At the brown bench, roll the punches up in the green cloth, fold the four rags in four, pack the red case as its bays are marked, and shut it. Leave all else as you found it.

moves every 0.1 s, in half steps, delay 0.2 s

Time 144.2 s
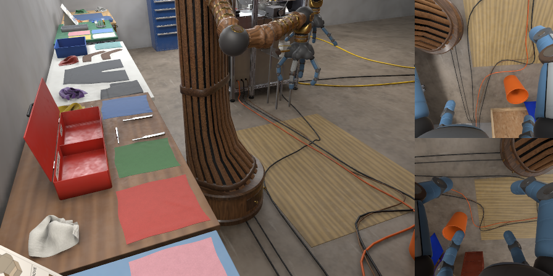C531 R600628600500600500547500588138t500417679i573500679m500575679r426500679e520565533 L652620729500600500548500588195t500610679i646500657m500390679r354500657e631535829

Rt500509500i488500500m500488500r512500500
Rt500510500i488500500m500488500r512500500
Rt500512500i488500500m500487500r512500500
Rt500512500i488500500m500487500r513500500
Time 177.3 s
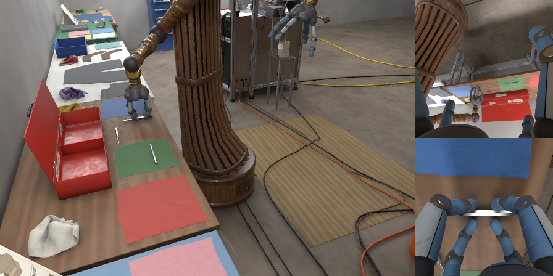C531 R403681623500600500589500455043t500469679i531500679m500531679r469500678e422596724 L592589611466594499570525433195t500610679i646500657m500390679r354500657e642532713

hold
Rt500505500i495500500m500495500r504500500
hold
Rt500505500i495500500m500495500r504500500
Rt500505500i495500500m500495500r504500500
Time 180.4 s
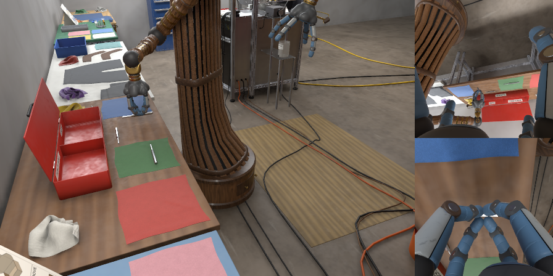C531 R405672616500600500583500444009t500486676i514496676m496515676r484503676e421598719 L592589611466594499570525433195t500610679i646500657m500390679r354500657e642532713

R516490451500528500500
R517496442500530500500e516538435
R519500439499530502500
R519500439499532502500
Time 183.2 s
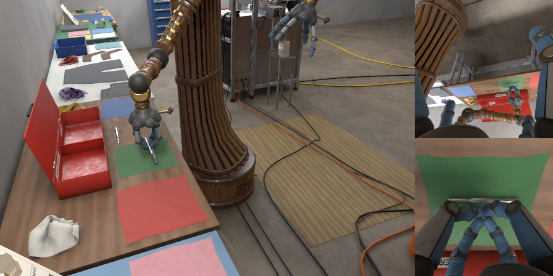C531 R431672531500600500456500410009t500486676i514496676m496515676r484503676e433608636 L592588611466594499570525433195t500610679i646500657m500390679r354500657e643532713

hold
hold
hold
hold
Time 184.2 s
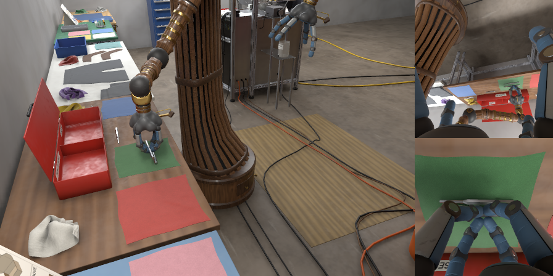C531 R432674529500600500456500410009t500486676i514496676m496515676r484503676e433607634 L592589611466594499570525433195t500610679i646500657m500390679r354500657e643532713

R499502504
R497508503500502500500
R495510502
R495508502500502500500
R495506502500502500500
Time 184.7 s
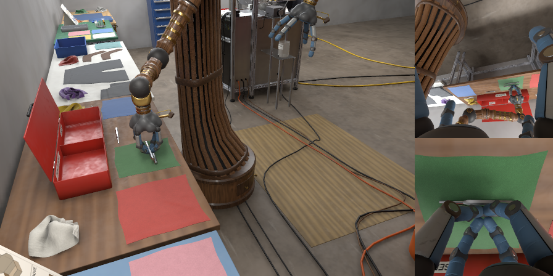C531 R431676529500600500456500410009t500486676i514496676m496515676r484503676e434607634 L592588611466594499570525433195t500610679i646500657m500390679r354500657e643532713

R496506500500502500500
R497502501
hold
hold
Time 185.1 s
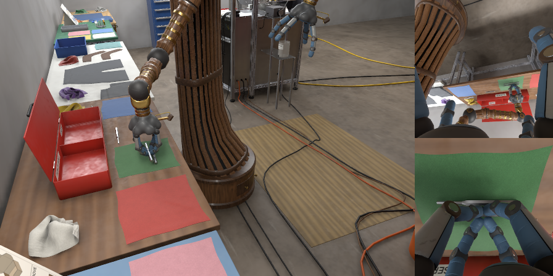C531 R430678528500600500454500411009t500486676i514496676m496515676r484503676e434606633 L592588611466594499570525433195t500610679i646500657m500390679r354500657e643532713

R500498504t500505497i490504494m504489494r509497495
Rt500499499i498504498m504497498r503497498
Rt500493502i506504502m504506502r495497502
Rt500491503i510504503m504509503r493497503
Rt500492503i509503503m503509503r492498504
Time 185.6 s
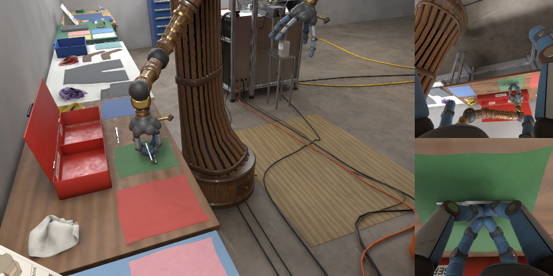C531 R430678529500600500454500411010t500486676i514496676m496515676r484503676e434607633 L592588611466594499570525433195t500610679i646500657m500390679r354500657e643532713

Rt500496501i505501501m500505501r496499502
Ri502500500
hold
hold
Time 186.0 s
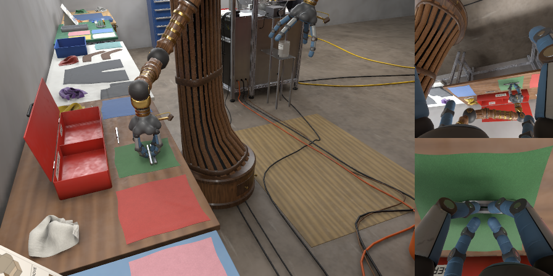C531 R430678529500600500454500411028t500476679i524500679m500524679r477500679e434607633 L592588611466594499570525433195t500610679i646500657m500390679r354500657e643532713

hold
R499496502r499500500
R499486502t500498500i502500500m500502500r498500500
R499474504t500497500r497500500
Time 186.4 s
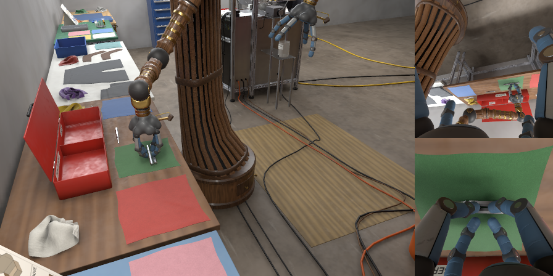C531 R430678529500600500454500411028t500476679i524500679m500524679r477500679e434607633 L592589611466594499570525433195t500610679i646500657m500390679r354500657e643532713

R499468504t500496500i503500500m500503500r496500500
R495470507t500498500
R474478529t500498500i502500500m500502500
R451486552i502500500m500502500r498500500e491514541
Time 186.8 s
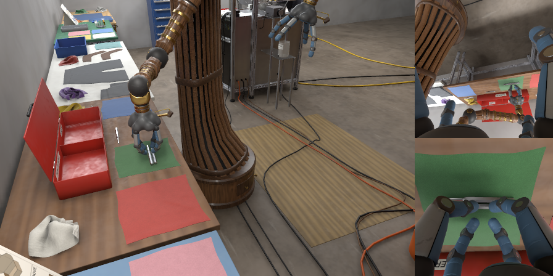C531 R430673529500600500454500411034t500473679i526500679m500526679r473500679e433606633 L592588611466594499570525433195t500610679i646500657m500390679r354500657e643532713

R438490564r499500500e492518550
R437490566t500499500i502500500r499500500
R438492564m500501500
R438492564t500499500m500501500r499500500
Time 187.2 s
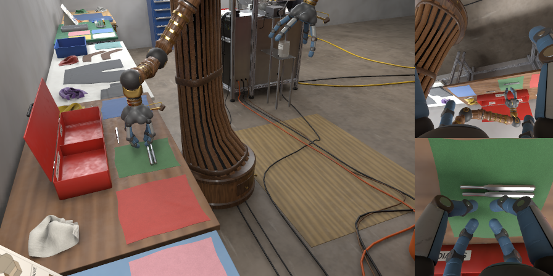C531 R421670538500600500454500411037t500471679i528500679m500528679r471500679e431609642 L592589611466594499570525433195t500610679i646500657m500390679r354500657e643533713

R439492565
R439490565
R438490564e495504541
R438490564t500499500i501500500m500501500r499500500
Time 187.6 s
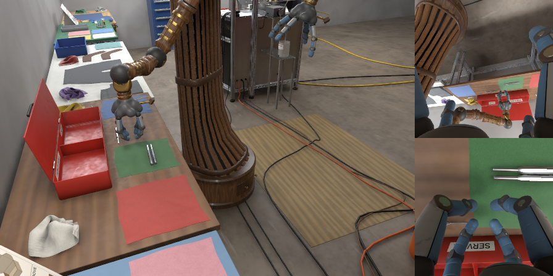C531 R406669553500600500455500411039t500470679i529500679m500529679r471500679e428610654 L592588611466594499570525433195t500610679i646500657m500390679r354500657e643533713

R440492563
R441492561m500501500
R452502555
R464512546
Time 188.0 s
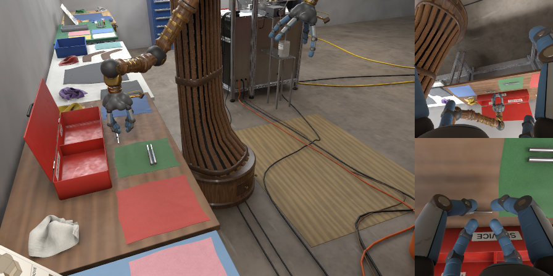C531 R393667567500600500455500411041t500470679i530500679m500530679r470500679e426611663 L592589611466594499570525433195t500610679i646500657m500390679r354500657e643532713

R470518540
R469518537e508508518
R471518538
R473518537
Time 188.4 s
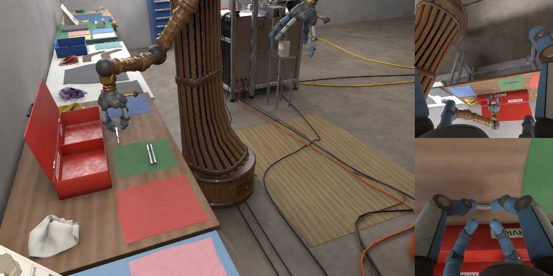C531 R385670576500600500455500411041t500470679i530500679m500530679r470500679e426612671 L592589611466594499570525433195t500610679i646500657m500390679r354500657e643532713

R483518523
R494520511
R499522502
R500520500
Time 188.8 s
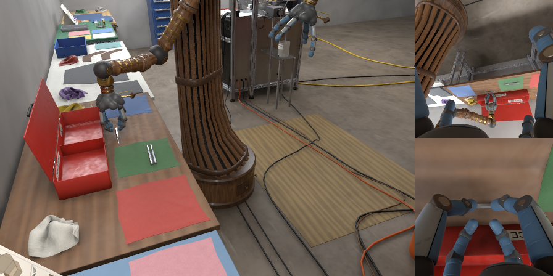C531 R380674582500600500455500411041t500470679i530500679m500530679r470500679e427613674 L592588611466594499570525433195t500610679i646500657m500390679r354500657e643533713

R499512502
Rm499501500
Rm499502500
hold
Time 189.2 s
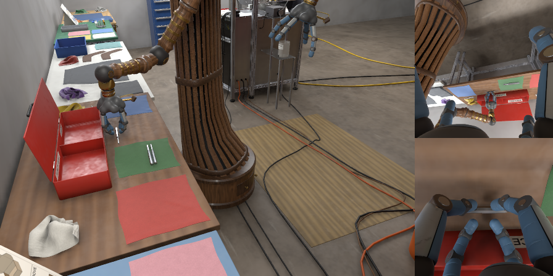C531 R381678582500600500455500411041t500470679i530500679m501530679r470500679e428614674 L593589611466594499570525433195t500610679i646500657m500390679r354500657e643533713

hold
R497502501m498502501
R497508501498502499500m498501501
R499510502
R499510504
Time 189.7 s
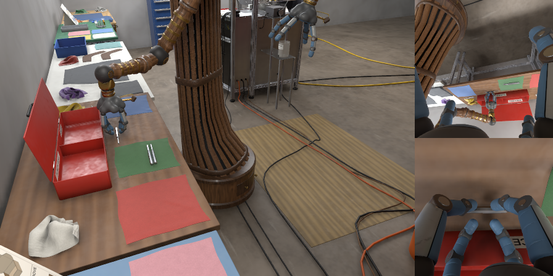C531 R381678582500600500455500411041t500469679i530500679m501530679r470500679e428614674 L593588611466594499570525433195t500610679i646500657m500390679r354500657e643533713

R499510504
R499510502
Rm499500500
hold
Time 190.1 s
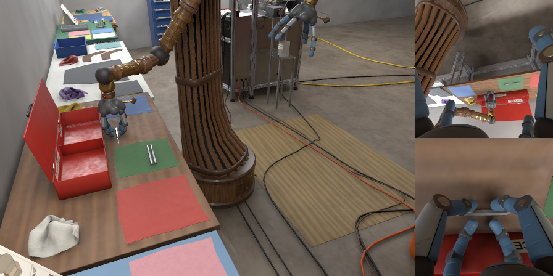C531 R380680582500600500454500411042t500469679i530500679m500531679r470500679e429614674 L592589611466594499570525433195t500610679i646500657m500390679r354500657e643533713

hold
Rt500505500i495500500m501494500r506500500
hold
Rt500505500i495500500m501494499r506500499
Rt500505500i495500500m500494499r506500499
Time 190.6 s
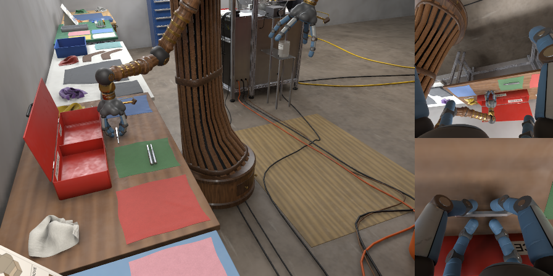C531 R380681582500600500454500411036t500472679i528500679m500528679r472500679e429614674 L592588611466594499570525433195t500610679i646500657m500390679r354500657e643533713

Rt500505500i495500500m500494500r506500500
Rt500505500i495500500
Rt500500499i499500500m500495500r500500499
Rt500503498i495500497m500495497r505500497
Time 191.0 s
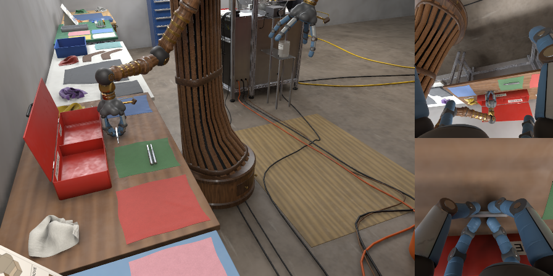C531 R381681582500600500454500411024t500478679i523500679m500522679r478500679e429614674 L592588611466594499570525433195t500610679i646500657m500390679r354500657e643533713

Rt500508496i488500494m500489494r512499494
Rt500512494i482501490m501484490r517499491
Rt500512494
Rt500506497i491502495m502492495r510498495
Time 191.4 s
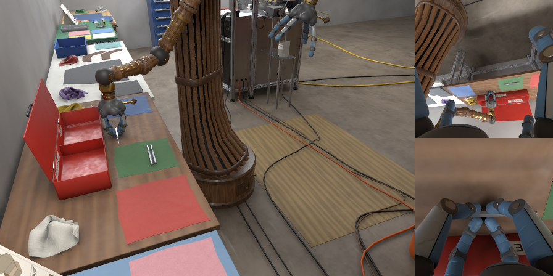C531 R381681582500600500454500411017t500480678i519498677m498517677r483501677e429614674 L592588611466594499570525433195t500610679i646500657m500390679r354500657e643533713

Rt500505497i491503494m503491494r510497494
Ri490503494m503490494r511497494
Rt500506497i489503494m503489493r512497493
R499498502
R501492503
R500486504
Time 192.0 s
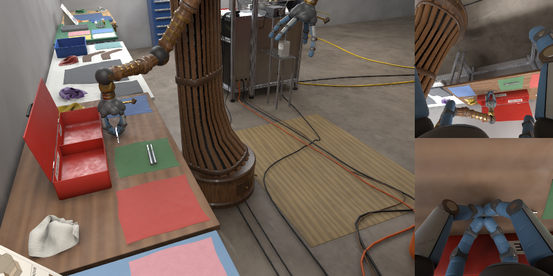C531 R381681582500600500454500411011t500484676i516496676m497515676r485503676e429614674 L592589611466594499570525433195t500610679i646500657m500390679r354500657e642533713

R500482504
R501482503
R501482503
R508482496
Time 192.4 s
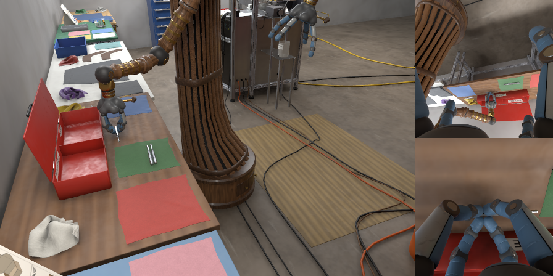C531 R381678582500600500454500411010t500485676i515496676m497515676r485503676e429614675 L592588611466594499570525433195t500610679i646500657m500390679r354500657e643533713

R520480486
R530478477
R533478474e505500476
R531478473
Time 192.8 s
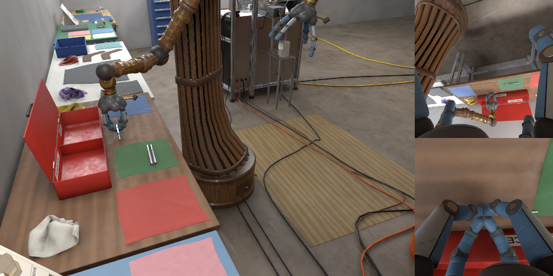C531 R384675579500600500454500411010t500485676i515496676m497515676r485503676e428614674 L592588611466594499570525433195t500610679i646500657m500390679r354500657e643533713

R533480474
R535484470
R540490462
R544496457
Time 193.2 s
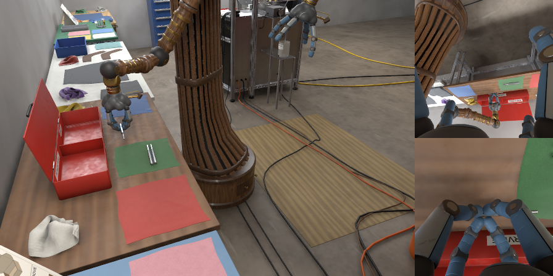C531 R391671573500600500454500411010t500485676i515496676m497515676r485503676e429614670 L592589611466594499570525433195t500610679i646500657m500390679r354500657e643532713

R545498455
R543498454
R542498456500502500500e507498460
R544498457
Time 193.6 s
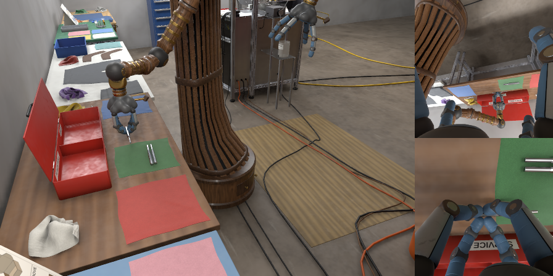C531 R401670563500600500454500411010t500485676i515496676m497515676r485503676e429613664 L592589611466594499570525433195t500610679i646500657m500390679r354500657e643532713

R545496455
R545496455
R544498457
R544496457498502499500
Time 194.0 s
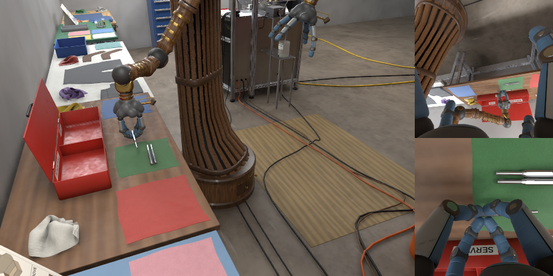C531 R410670552500600501453501412010t500485676i515496676m497515676r485503676e430612655 L592588611466594499570525433195t500610679i646500657m500390679r354500657e643532713

R543496454
R536502460
R525508473e511496470
R515514482
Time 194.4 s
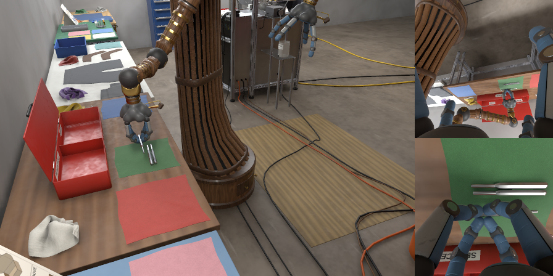C531 R419670543500600501452501412010t500485676i515496676m497515676r485503676e430610646 L592588611466594499570525433195t500610679i646500657m500390679r354500657e643532713

R513516483
R509514488
R504508495
R499508502
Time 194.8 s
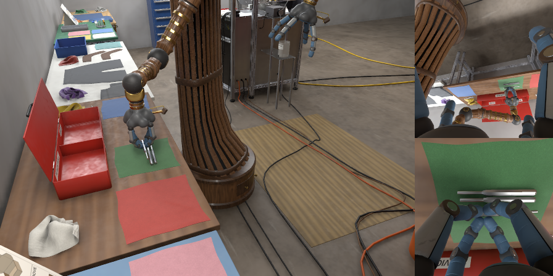C531 R424674537500600500452500412010t500485676i515496676m497515676r485503676e432609641 L592588611466594499570525433195t500610679i646500657m500390679r354500657e643532713

R499506504
R499506504
R499506502
R501506503
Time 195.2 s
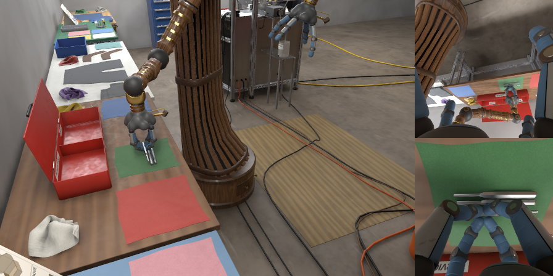C531 R424677536500600500452500412010t500485676i515496676m497515676r485503676e433609641 L592588611466594499570525433195t500610679i646500657m500390679r354500657e643532713

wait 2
R499496504
hold
Rt500504497i491504495m503491495r510497494
Rt500499500i498504499m503498499r503497498
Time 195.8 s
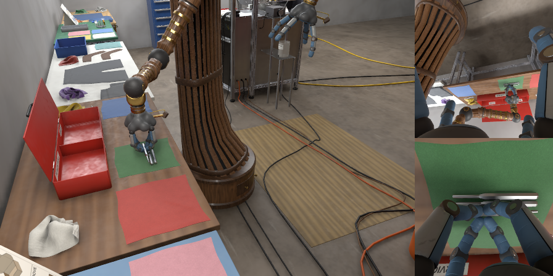C531 R424678536500600500452500412010t500485676i515496676m497515676r485503676e433609641 L592588611466594499570525433195t500610679i646500657m500390679r354500657e643532713

Rt500494502i506504502m503506502r494497502
Rt500492503i509504503m502509503r491497503
Rt500493503i509504503m502509503r491498503
Ri505501502m500505502
Ri501500501r498500501
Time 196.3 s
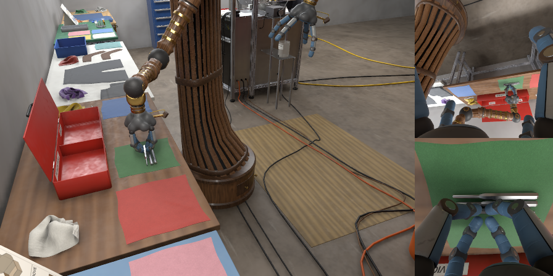C531 R424678536500600500452500412020t500479678i520499677m500519677r481501677e433609641 L592588611466594499570525433195t500610679i646500657m500390679r354500657e643532713

hold
hold
R499486502t500498500i502500500m500502500r499500500
R499472502i503500500r498500500
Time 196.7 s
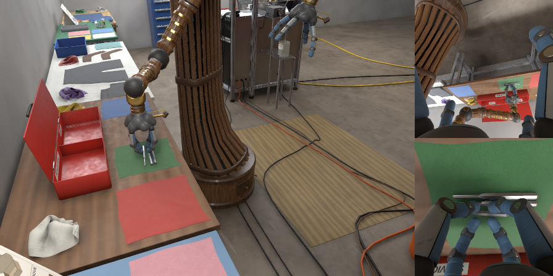C531 R424678536500600500452500412029t500476679i524500679m500524679r476500679e433609641 L592589611466594499570525433195t500610679i646500657m500390679r354500657e643532713

R499464504t500497500i504500500m500503500r497500500
R496468509
R479478539500498500500
R459488570500496500500e499520553
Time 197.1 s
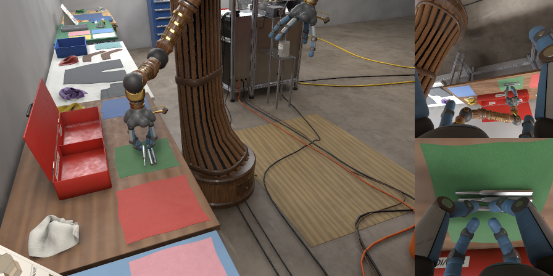C531 R424672536500600500452500412034t500473679i527500679m500526679r474500679e432609641 L592589611466594499570525433195t500610679i646500657m500390679r354500657e643532713

R449492585500496500500e503524565
R450492588501496498500t500499500m500501500r499500500e504520563
R451492586502496501500e505518562
R451494586502496501500
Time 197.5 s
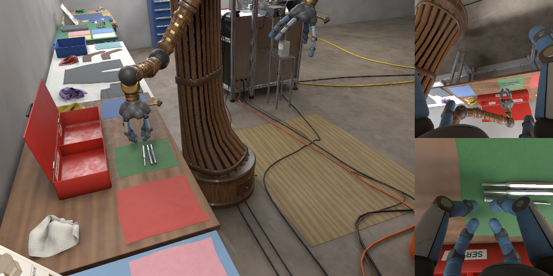C531 R415670551500600499455499411035t500472679i528500679m500527679r473500679e432612652 L592588611466594499570525433195t500610679i646500657m500390679r354500657e643532713

R451496586503496499500
R451494586503496499500
R451494586502496501500
R450494588502496501500i501500500m500501500r499500500e513508552
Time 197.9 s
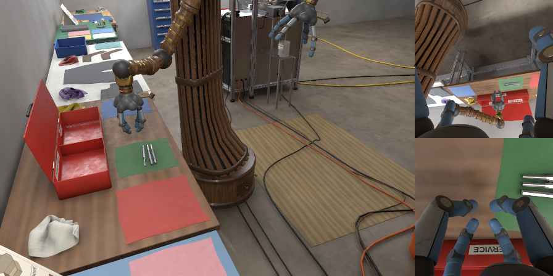C531 R405669569500600499457499409037t500472679i528500679m500528679r472500679e433617667 L593589611466594499570525433195t500610679i646500657m500390679r354500657e643533713

R450492588503496499500e512506549
R451492586501496498500e508504548
R451494586500496500500e506502547
R449494585502496501500e504498546
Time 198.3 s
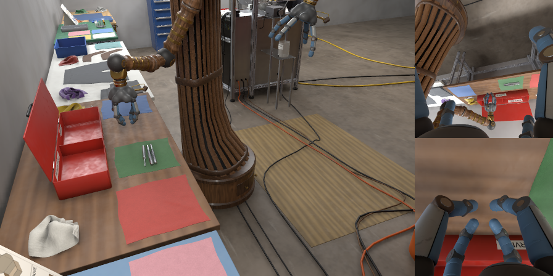C531 R394667588500600499460499408038t500472679i529500679m500529679r471500679e436619679 L593588611466594499570525433195t500610679i646500657m500390679r354500657e643532713

R449492585502496501500e501496543
R451494586503496499500t500499500e501494543
R451494586503496499500e499494542
R451492586500496500500e495488547
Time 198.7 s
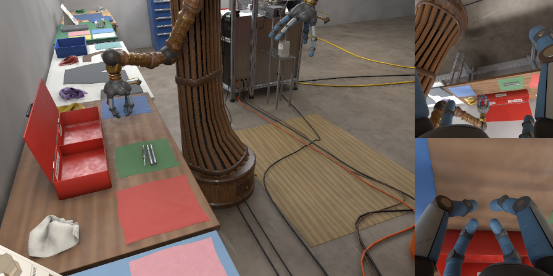C531 R383666606500600499463499407038t500472679i529500679m500529679r471500679e438619691 L592589611466594499570525433195t500610679i646500657m500390679r354500657e642532713

R449492585500496500500e475470566
R449492585500496500500e458452583
R450494588500496500500e468456574
R449494585501496498500e485470552
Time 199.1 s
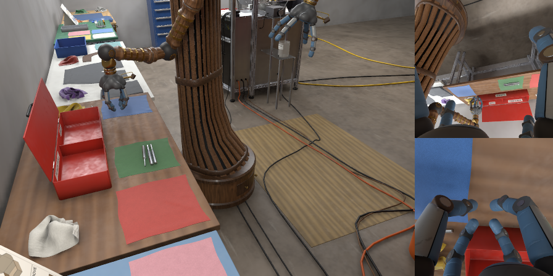C531 R373665624500600500467500406039t500471679i529500679m500529679r471500679e437616703 L593588611466594499570525433195t500610679i646500657m500390679r354500657e642532713

R440500569
R427506552
R422510543
R424512542
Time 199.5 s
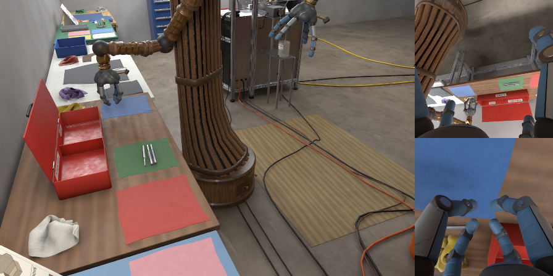C531 R360665641501600500469500405039t500471679i529500679m500529679r471500679e432608715 L593588611466594499570525433195t500610679i646500657m500390679r354500657e642532713

R435514525499500502500
R447514506
R453516495
R453518495
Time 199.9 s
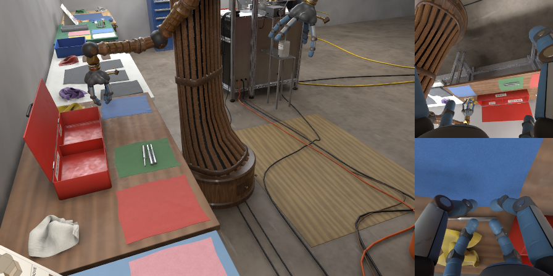C531 R345668647501600500469500405039t500471679i529500679m500529679r471500679e424602716 L592588611466594499570525433195t500610679i646500657m500390679r354500657e642532713

R453520495
R455518496
R473518498
R491520501
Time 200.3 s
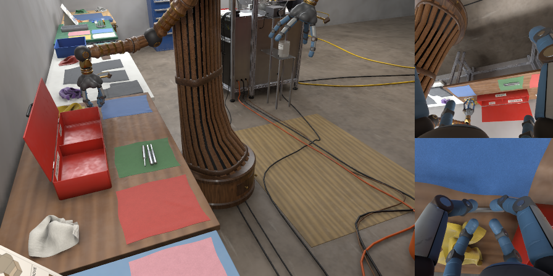C531 R335672645501600500469500405039t500471679i529500679m500529679r471500679e417597711 L592589611466594499570525433195t500610679i646500657m500390679r354500657e642532713

R499522502e508512490
R501520503
R501512503
hold
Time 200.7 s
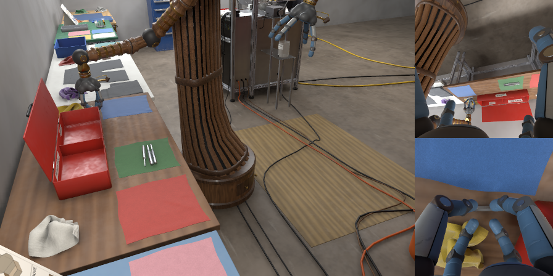C531 R332677645501600500469500405039t500471679i529500679m500529679r471500679e415597707 L592589611466594499570525433195t500610679i646500657m500390679r354500657e642532713

R499500502
hold
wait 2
R499504502
R499508504
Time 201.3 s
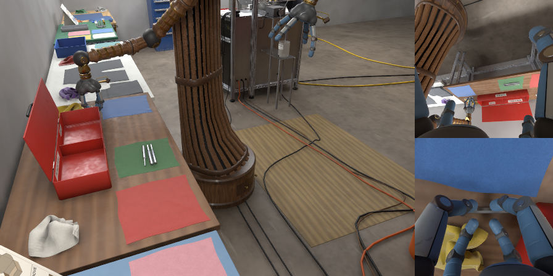C531 R332678645500600500469500405039t500471679i529500679m500529679r471500679e415598707 L592588611466594499570525433195t500610679i646500657m500390679r354500657e642532713

R499510502
R499510502t500501500
R501510503
R500510504
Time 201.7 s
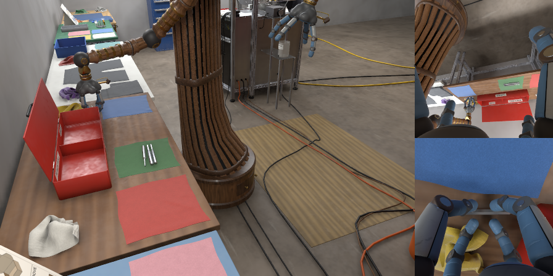C531 R332680645500600500469500405039t500471679i529500679m500529679r471500679e415598707 L592588611466594499570525433195t500610679i646500657m500390679r354500657e642532713

hold
hold
hold
R499500502t500506500i494500500m500494500r506500500
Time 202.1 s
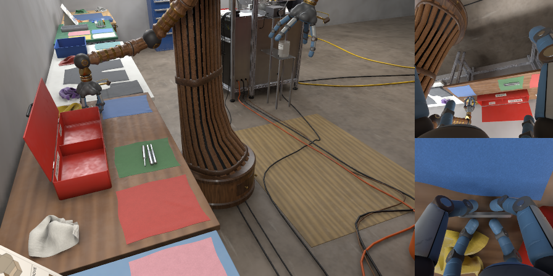C531 R332681645500600500469500405038t500472679i529500679m500529679r471500679e416598706 L592588611466594499570525433195t500610679i646500657m500390679r354500657e642532713

hold
Rt500506499i494500499m500494499r506500499
Rt500506499i494500499m500493499r507500499
Rt500506500i494500500
Rt500501500i499500500m500499500r501500500
